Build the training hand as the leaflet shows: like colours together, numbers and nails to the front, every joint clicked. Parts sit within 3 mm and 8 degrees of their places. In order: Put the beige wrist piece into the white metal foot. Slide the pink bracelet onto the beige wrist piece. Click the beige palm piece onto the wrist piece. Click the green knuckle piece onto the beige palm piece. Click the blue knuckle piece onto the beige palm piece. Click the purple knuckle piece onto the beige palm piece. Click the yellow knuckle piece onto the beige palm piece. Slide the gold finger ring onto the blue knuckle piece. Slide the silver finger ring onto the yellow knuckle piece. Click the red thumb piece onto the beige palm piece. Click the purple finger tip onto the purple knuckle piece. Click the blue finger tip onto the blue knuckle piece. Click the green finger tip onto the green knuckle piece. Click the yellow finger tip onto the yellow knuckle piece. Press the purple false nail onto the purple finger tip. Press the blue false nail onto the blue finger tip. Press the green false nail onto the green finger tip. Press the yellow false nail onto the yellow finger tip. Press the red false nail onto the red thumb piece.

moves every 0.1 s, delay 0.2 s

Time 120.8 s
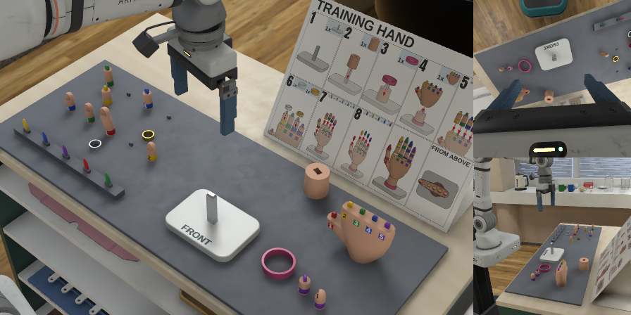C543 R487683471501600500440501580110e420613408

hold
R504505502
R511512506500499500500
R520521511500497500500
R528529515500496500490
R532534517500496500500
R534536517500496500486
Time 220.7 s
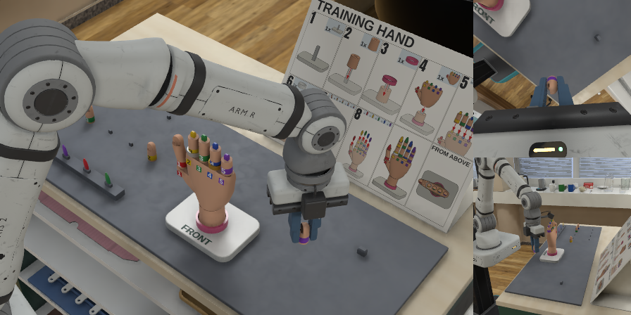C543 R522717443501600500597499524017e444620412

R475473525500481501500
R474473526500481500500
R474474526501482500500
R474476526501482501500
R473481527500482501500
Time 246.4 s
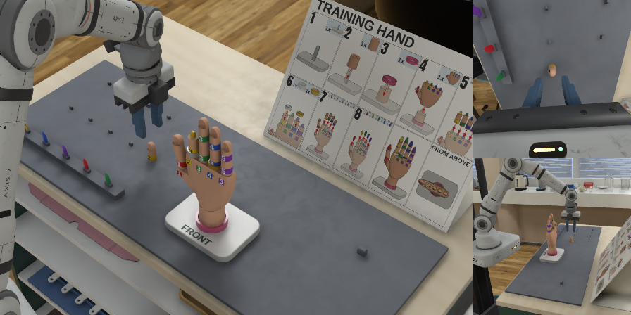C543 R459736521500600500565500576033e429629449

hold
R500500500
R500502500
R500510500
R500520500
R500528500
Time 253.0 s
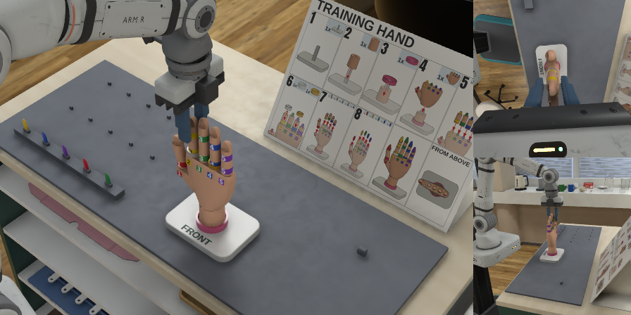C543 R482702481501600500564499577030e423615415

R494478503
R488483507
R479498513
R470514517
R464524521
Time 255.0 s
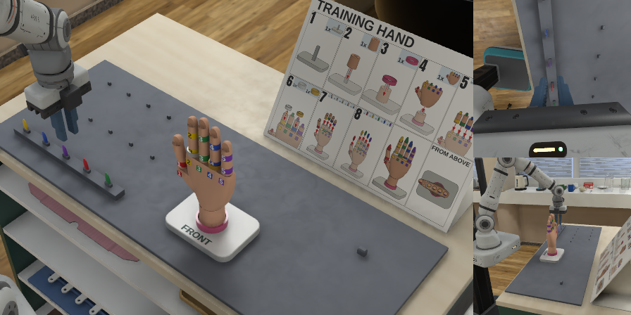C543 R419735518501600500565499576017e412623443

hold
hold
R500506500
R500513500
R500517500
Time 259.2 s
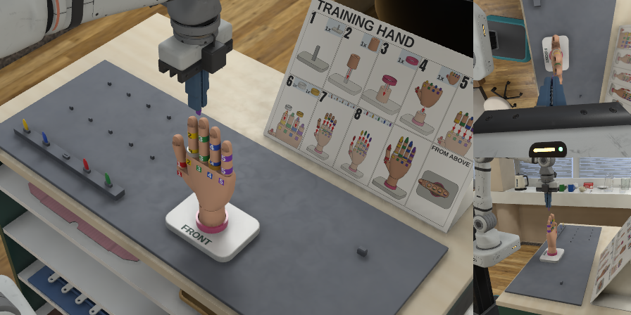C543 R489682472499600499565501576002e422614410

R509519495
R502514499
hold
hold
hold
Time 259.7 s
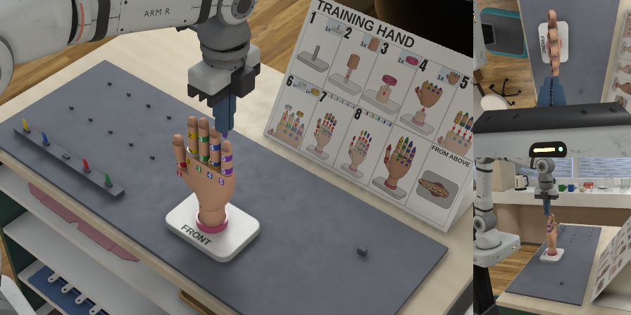C543 R495689468499600498565502576002e425614411

R500507500
R499513500
R500514500
R500512500
R500511500
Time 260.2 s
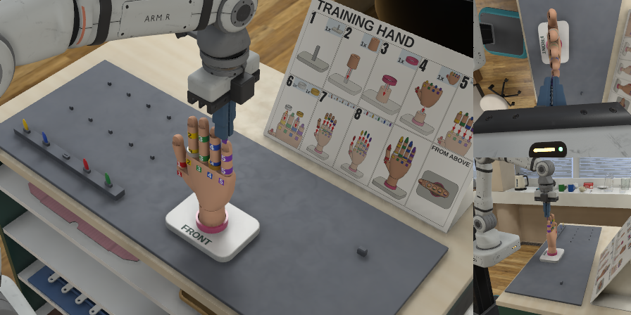C543 R494692468499600498565502576002e425615411

R500509500
R500505500
R500502500
hold
hold
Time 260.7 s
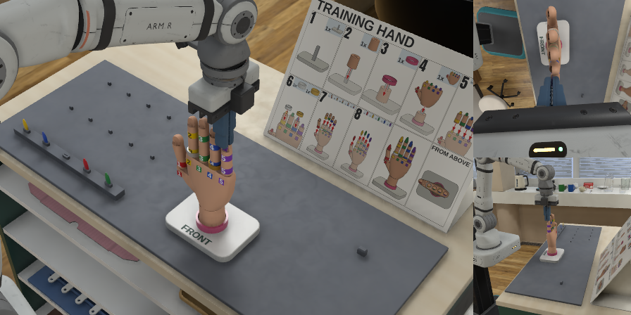C543 R495696468499600499565502576002e426615412

R500502500500500500510
R500502500500500500507
hold
hold
R500500500499500501500
R500498500497500502500
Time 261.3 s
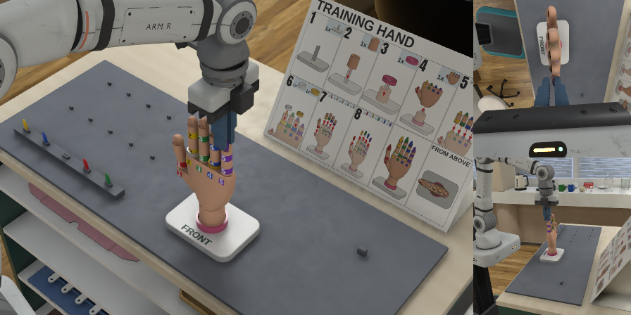C543 R495696468500600499565501576008e426615412

R500497501497500502500
R500498501498500502500
hold
hold
hold
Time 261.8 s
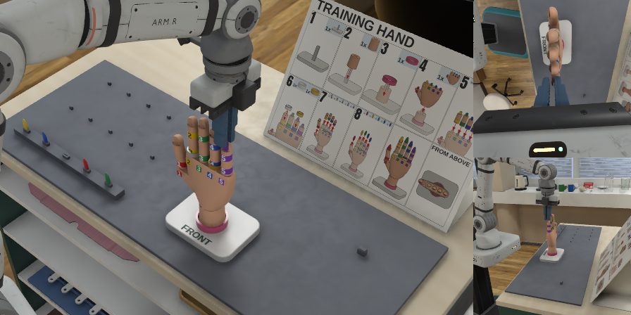C543 R495696468496600495565506576008e428615414

R500499499500500500492
hold
R500500500
hold
R500501500
R500504500
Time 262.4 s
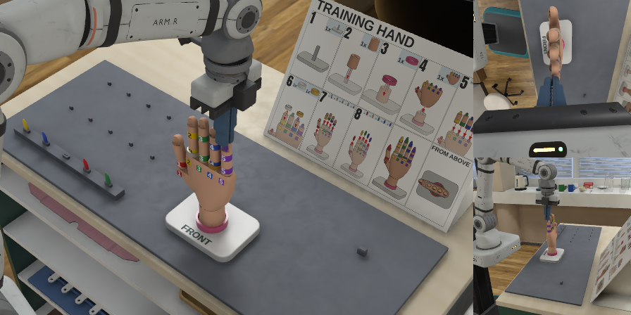C543 R495696468496600495565506576002e428615414

R500507500
R500509500
R500510500
R500509501500500500500
hold
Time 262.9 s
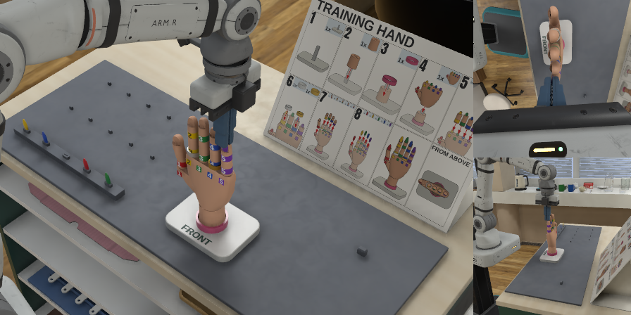C543 R494696468497600495565506576002e428615414

hold
R500504500
R500500500
R500499500
hold
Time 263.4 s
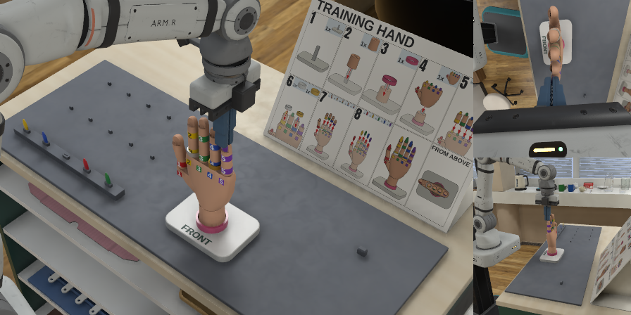C543 R494696468497600495565506576002e428615414

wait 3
R500498499
hold
hold
R500499500500500499511
R500500500
hold
hold
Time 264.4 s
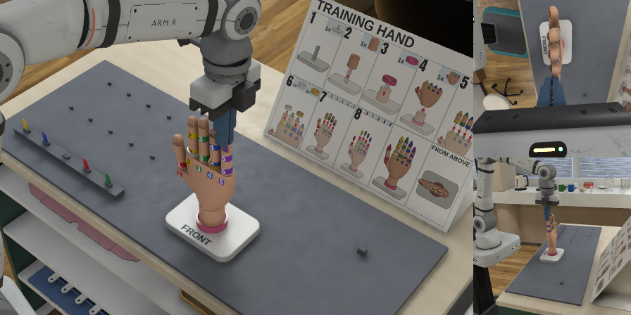C543 R494696468497600496565505576004e427615413

hold
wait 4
R500501500
hold
hold
hold
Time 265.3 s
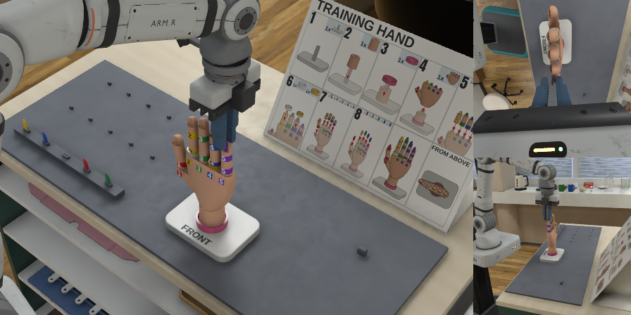C543 R495696468497600495565505576013e427615413

R500488500
R498478501
R489476507
R478483514
R467493523501500500500
R459503528
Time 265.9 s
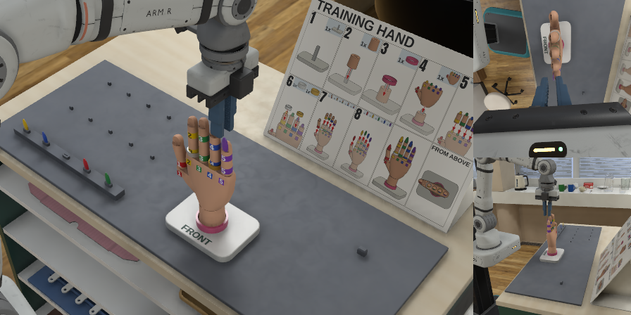C543 R493689469497600496565505576013e425615412

R456511530
R456518530
R457523529501500500500
R458526528
R459527528501501500500
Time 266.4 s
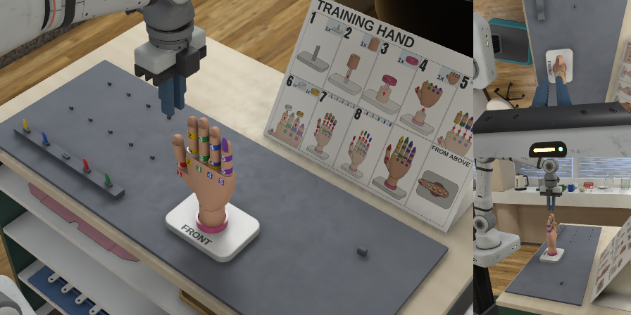C543 R470693485498600496565504576013e419614414

R460528528501501500500
R460528528
R459528528501500500500
R459528528
R459528528501500500503
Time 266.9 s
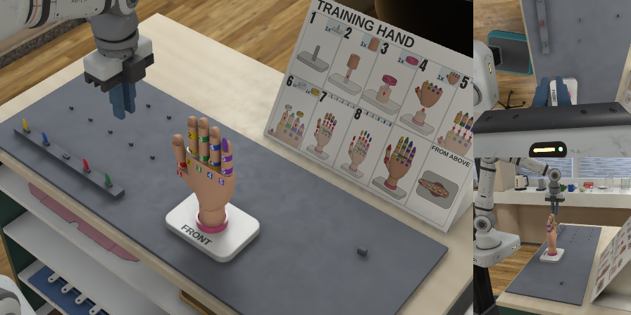C543 R450706498499600497565503576013e418615420

R460528528502500500500
R460528528
R459528527501500500500
R459527528
R461527527501500500500
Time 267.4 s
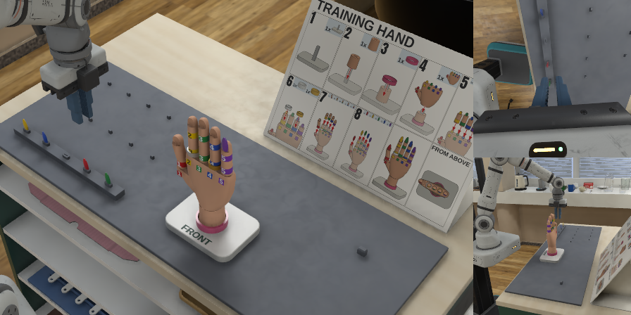C543 R426722515500600499565501576013e413620437

R464526525
R471520520501500500500
R480514515
R490507507
hold
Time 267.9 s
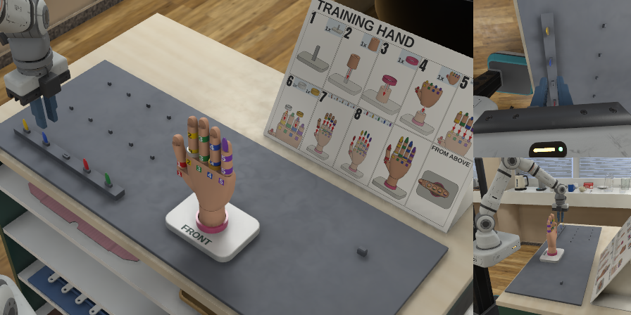C543 R408735528501600500565500576016e407627450

hold
R500499500
hold
hold
R500506500
R500513500
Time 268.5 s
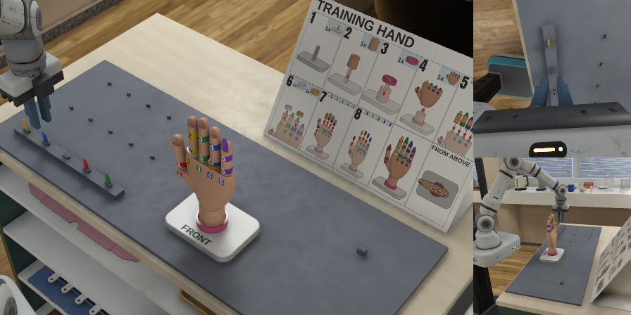C543 R406736529500600500565500576016e407628451

R500517500
R500517500
R500514500
R500510500
R500506499
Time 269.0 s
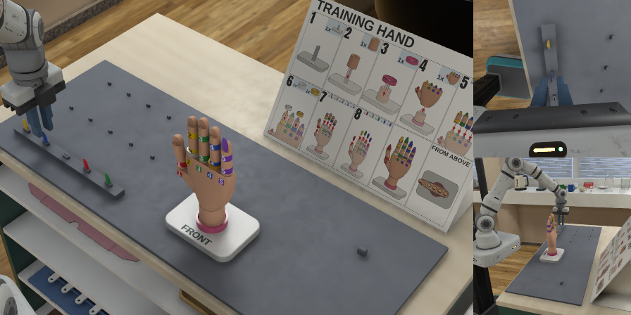C543 R406742529500600500565500576016e407630454

hold
R500500500
R500499500500500500484
hold
hold
hold
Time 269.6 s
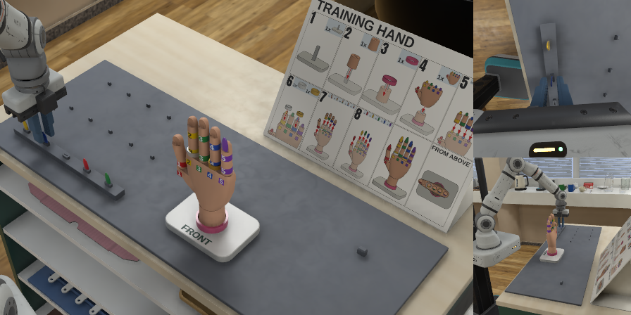C543 R406745529500600500565500576016e407631455

hold
hold
hold
hold
R500491501
R501480500
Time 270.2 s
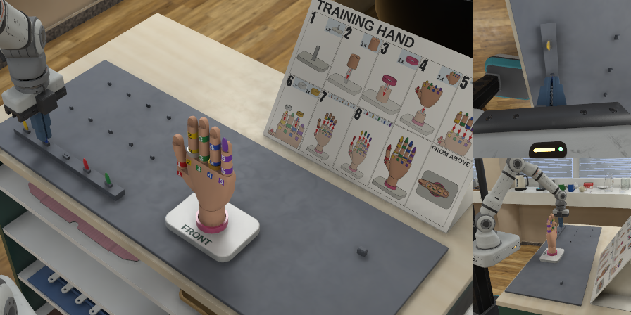C543 R406745529500600500565500576002e407631455

R502468499
R504461497
R511456492
R519455487
R528460481
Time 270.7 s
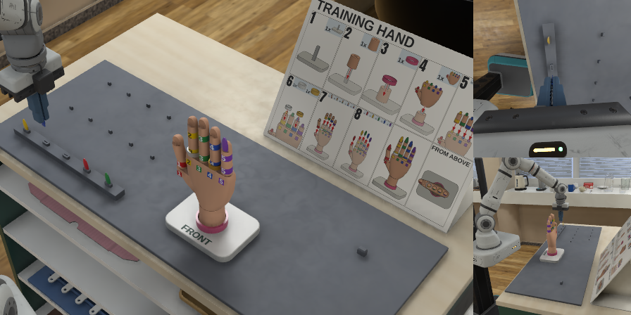C543 R408728527500600500565500576002e408625446

R535468477
R539474474
R541477473
R541478472
R541478473499500500500
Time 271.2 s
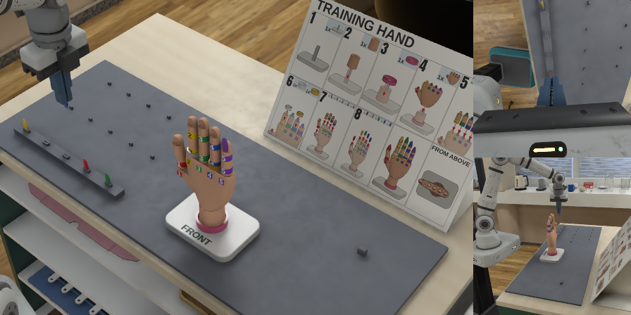C543 R425712516500600500565500576002e412619433

R541478472
R541478473
R541478473
R542478473
R542478472
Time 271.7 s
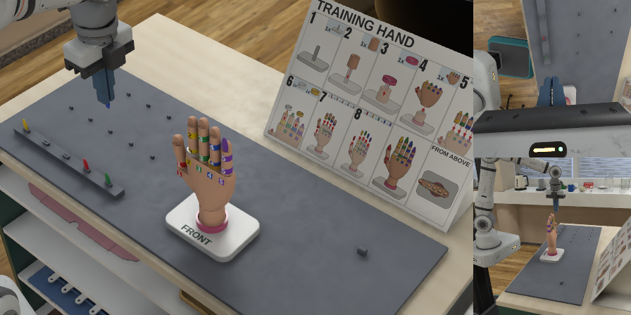C543 R446700501499600500565501576002e416615420

R542478472
R541478473
R541478473499500500500
R542479472
R542482473
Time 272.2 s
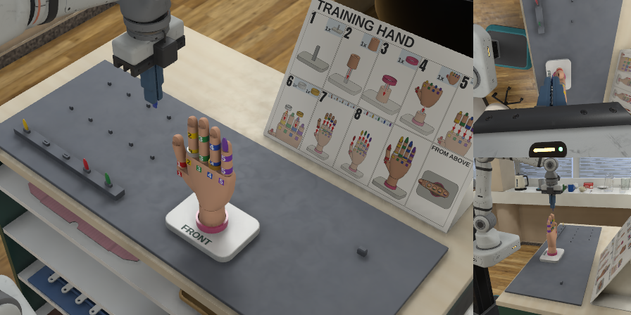C543 R471687485499600499565501576002e418614411

R539488475
R534495478
R523504485
R512511493
R504509498
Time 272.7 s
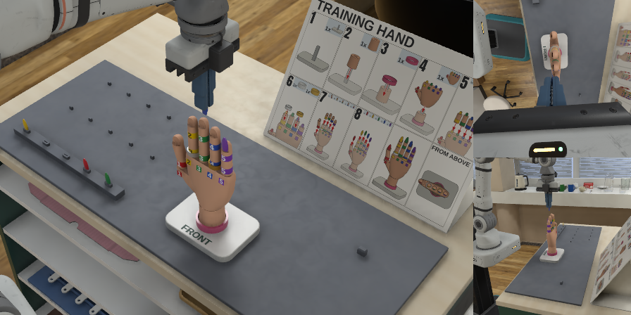C543 R489682473499600499565501576002e422614411

hold
hold
R499500500
hold
hold
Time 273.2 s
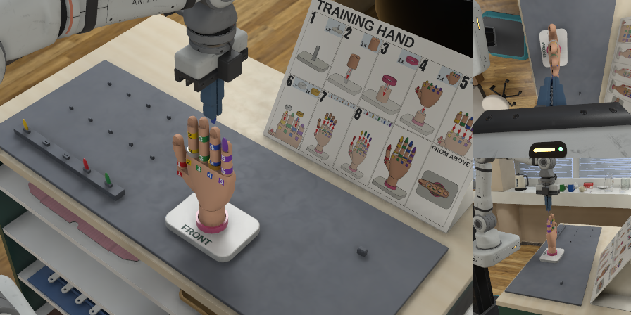C543 R490685472500600499565501576002e423614411

R499507499
R499513499
R500514500
R501512501
R501511500
R500509500
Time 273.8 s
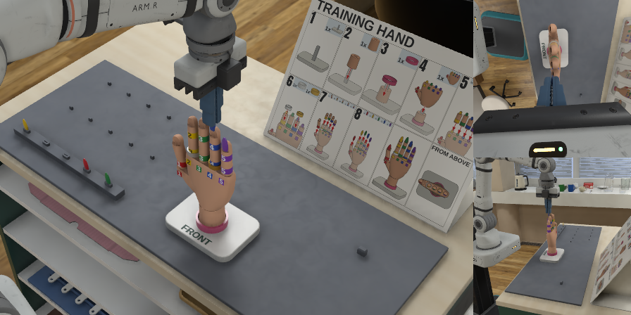C543 R490690472499600498565502576002e424614412

hold
R500502500
R500502500
hold
R500502500500500500510
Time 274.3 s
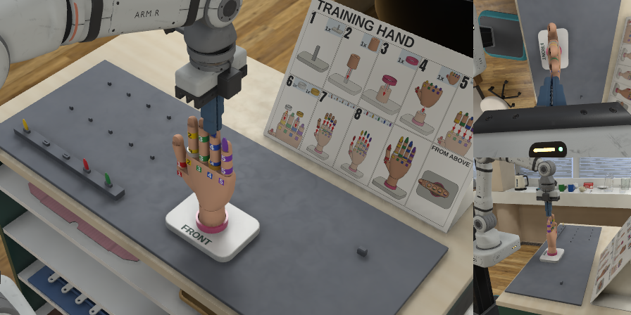C543 R490692472500600499565501576002e424614412

R500502500499500500507
hold
hold
R500501500500500501500
R500499500499500502500
R500497500497500503500
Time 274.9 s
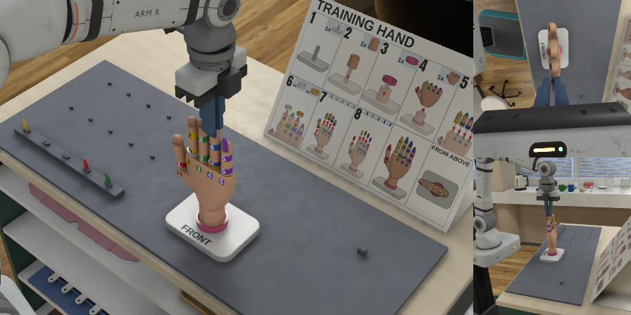C543 R490692472500600498565502576008e424614412

hold
hold
hold
R500500500500500500492
hold
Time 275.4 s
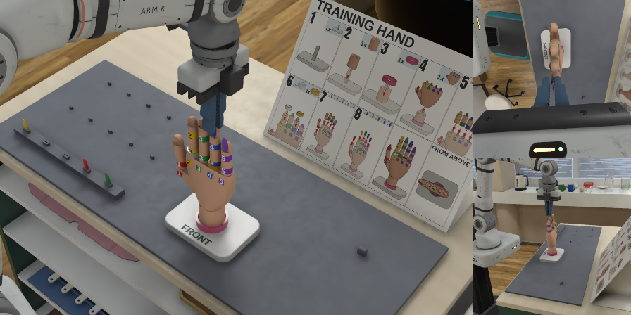C543 R490692472497600496565505576008e425615413

hold
hold
hold
hold
R500501500
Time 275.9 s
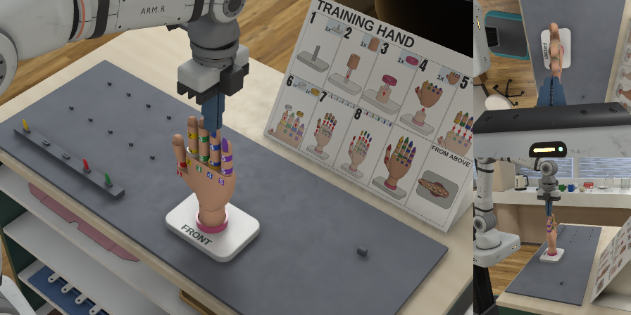C543 R490692472497600496565505576002e425615413

R500504500
R500506500
R500509500
R500510500
hold
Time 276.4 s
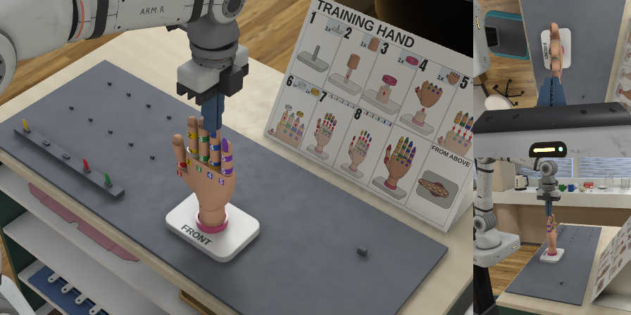C543 R490692472497600496565505576002e425615413

hold
R500504500
R500500500
R500499500500500500500
hold
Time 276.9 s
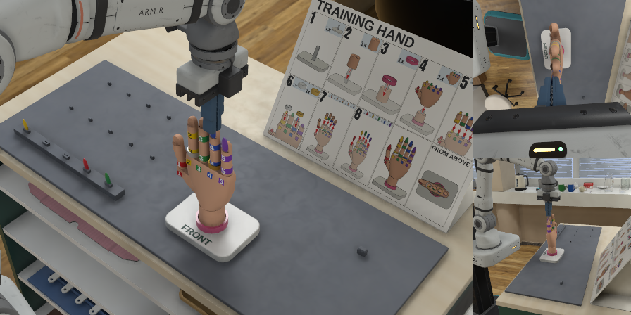C543 R490692472497600496565505576002e425615413

hold
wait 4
R500500500500500500511
hold
R500501500
hold
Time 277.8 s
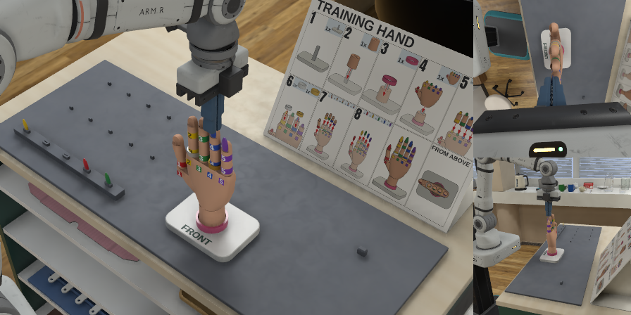C543 R490692472497600496565505576003e425615413

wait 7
R500501500
hold
hold
R500489500
R498479500
R491477504
R482483509
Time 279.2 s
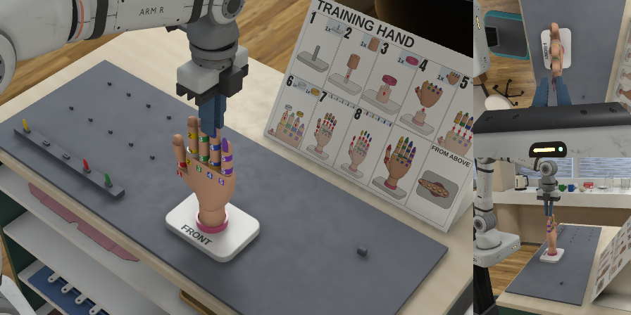C543 R490689472497600496565505576013e424615412

R472500516501500499500
R465517519
R463531519
R466538519501500500500
R468541518
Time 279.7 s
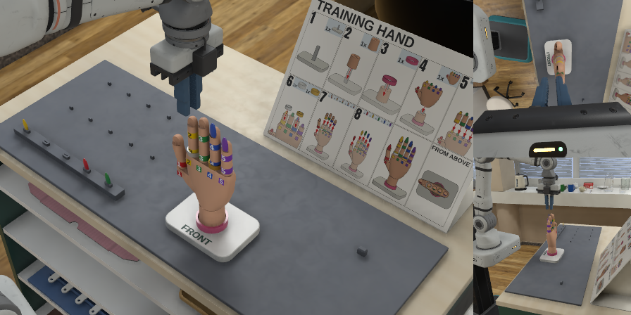C543 R477689479498600497565504576013e419614411

R468541517501500500503
R468541517501500499500
R467541517
R467541517502500500500
R468540518502500500500
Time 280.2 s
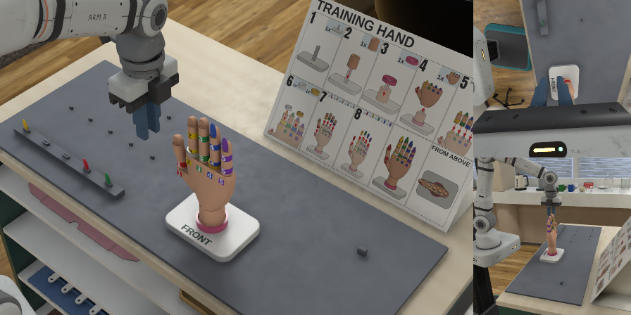C543 R460711489500600498565502576016e419615418

R469539517
R471537516501500500500
R477529512
R484520508501500500500
R492510504
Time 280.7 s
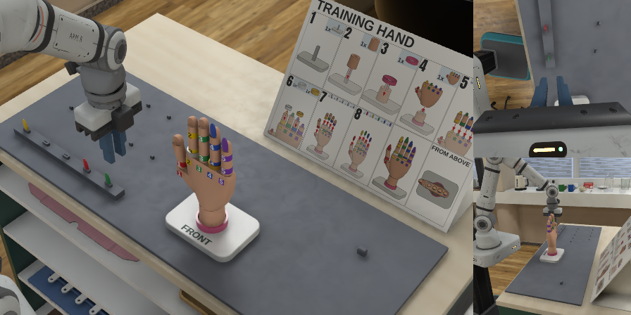C543 R444731497500600499565500576016e419617427

hold
hold
hold
hold
R500506500
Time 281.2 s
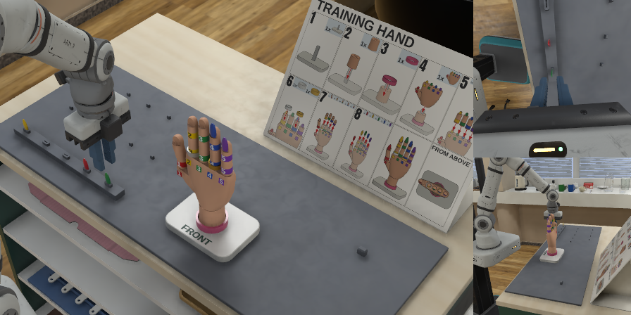C543 R440736499500600500565500576016e419619431

R500513500
R500517500
R500517500
R500514500
R500510500
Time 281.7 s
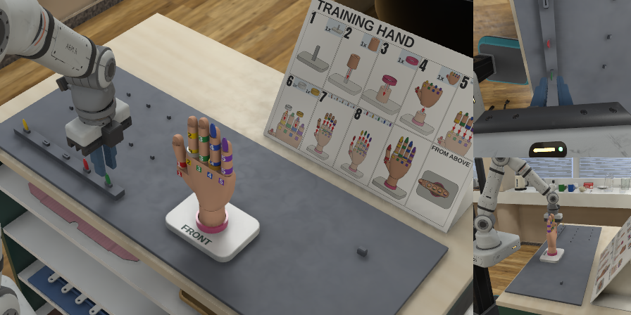C543 R440741499500600500565500576016e419620434

R500505500
hold
hold
R500500500500500500484
hold
hold
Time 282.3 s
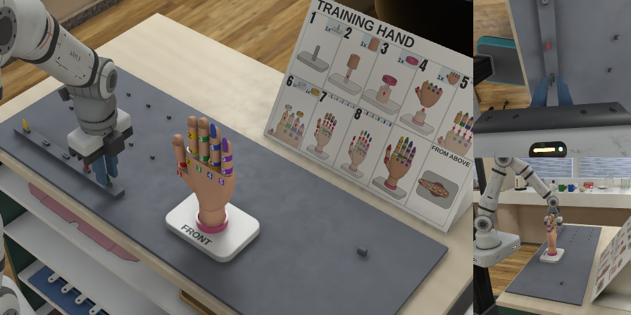C543 R440745499500600500565500576016e420621437

hold
hold
hold
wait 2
R500490500
R500480500
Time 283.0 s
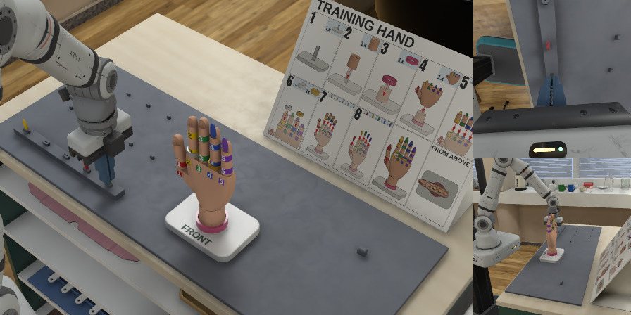C543 R440745499500600500565500576002e420621437

R501469500
R503462498
R508455495
R514452493
R521453489
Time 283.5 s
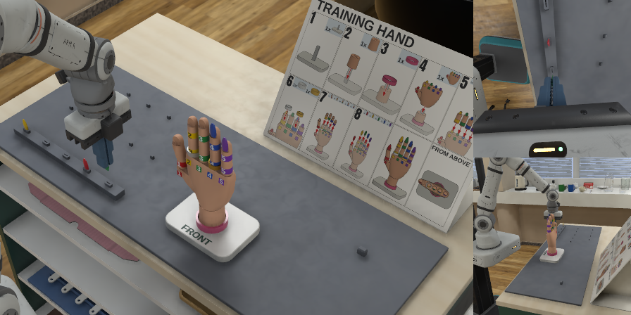C543 R441731499500600500565500576002e418617426

R527456487499500500500
R531460485
R534463483
R535464482499500500500
R535464482
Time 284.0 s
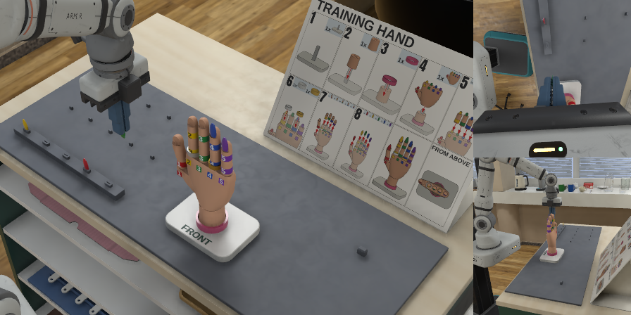C543 R454707492500600500565500576002e417614414

R535464483499499500500
R536466482
R538472481
R538479481
R531489485
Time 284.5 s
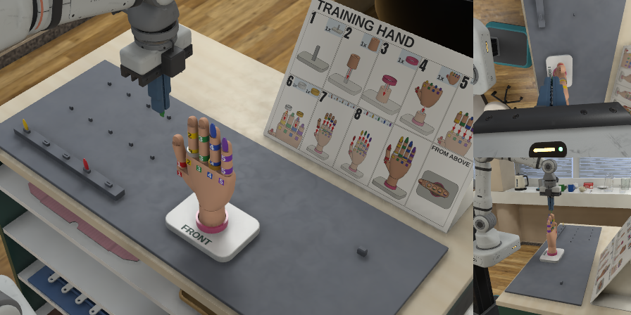C543 R473688482499600499564501576002e419613410

R522496489
R511499494
R504499498
hold
hold
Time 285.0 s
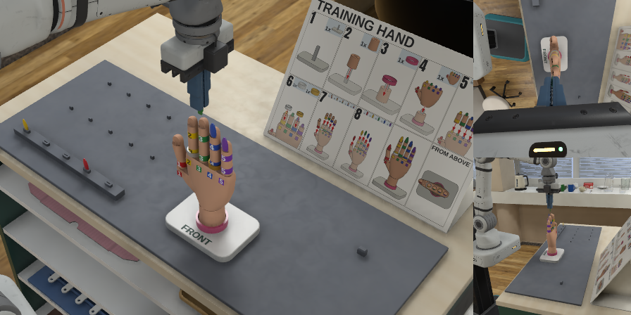C543 R485684476499600499565501576002e422614411

R499507500
R499513499
R500514500
R501512501
R500511500
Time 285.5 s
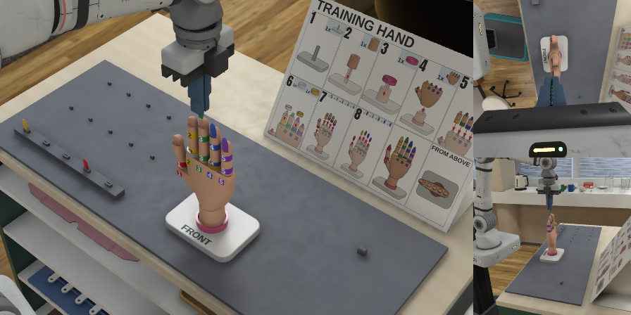C543 R485687476500600499565501576002e422614412

R500509500
hold
R500502500
hold
hold
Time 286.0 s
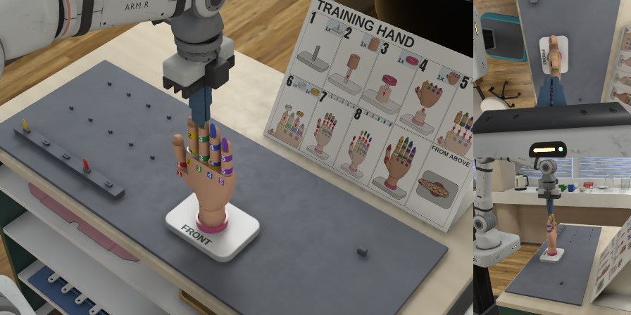C543 R486691476500600499565501576002e422614412

R500502500500500501510
R500502500500500501508
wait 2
R499501500498500501500
R500498500497500502500
R500497500497500502500
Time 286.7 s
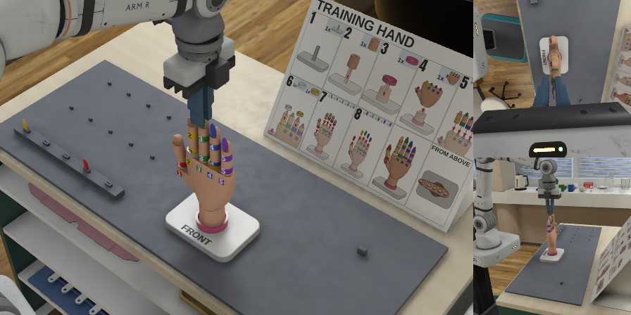C543 R486691476499600499565502576010e423614412

R500498500
hold
hold
R500500500500500500490
hold
hold
